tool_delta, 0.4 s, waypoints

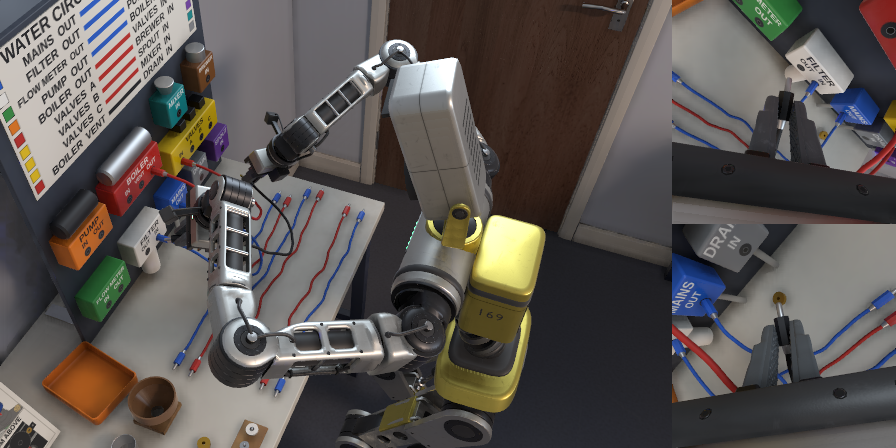R -175 1106 1120, -57 80 19, 68 34 65, 13. L -280 1011 863, -56 80 24, -10 -35 93, 13. Base. Camera 1265, 1 75 66, 100 -2 0

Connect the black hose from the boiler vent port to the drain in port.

R541488558532485479487 L530582506469484523487 B500500500
